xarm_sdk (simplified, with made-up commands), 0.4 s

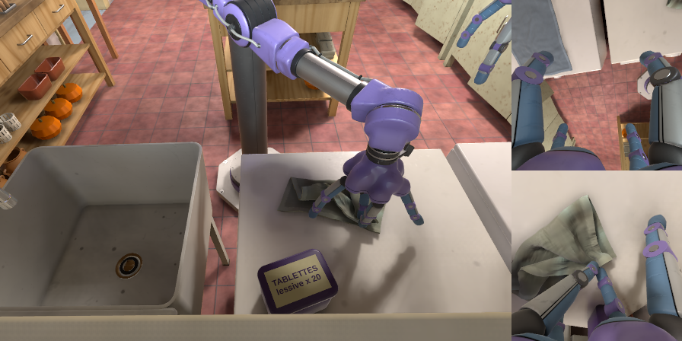R 826 -194 39, 15 -9 -99, 75 -64 17, 0, tips 0 -8 183, 123 0 175, 0 10 184, -116 0 177. L 789 221 288, 10 10 -99, 2 -99 -10, 195, tips 0 110 179, 110 0 179, 0 -110 179, -110 0 179. Camera 994 -575 643, -55 32 -77, 54 84 -4
right.set_servo_cartesian([825.8, -194.0, 39.1, 170.2, -1.5, 49.8])
right.set_gripper_position(0)
right.move_thumb(0.0, -8.2, 182.9)
right.move_index(122.7, 0.0, 174.9)
right.move_middle(-0.3, 10.4, 183.9)
right.move_ring(-115.8, 0.0, 177.1)
left.set_servo_cartesian([789.4, 221.2, 288.5, -174.1, -5.9, 0.5])
left.set_gripper_position(850)
left.move_thumb(0.0, 109.8, 178.8)
left.move_index(109.9, 0.0, 178.8)
left.move_middle(0.0, -109.9, 178.8)
left.move_ring(-109.9, 0.0, 178.8)

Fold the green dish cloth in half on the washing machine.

right.set_servo_cartesian([834.0, -194.1, 36.8, 168.1, -2.1, 49.9])
right.set_gripper_position(2)
right.move_thumb(0.0, 8.9, 174.1)
right.move_index(128.8, 0.0, 170.6)
right.move_middle(-0.5, -12.3, 171.9)
right.move_ring(-115.9, 0.0, 177.0)
left.set_servo_cartesian([789.5, 221.0, 288.5, -174.1, -5.9, 0.5])
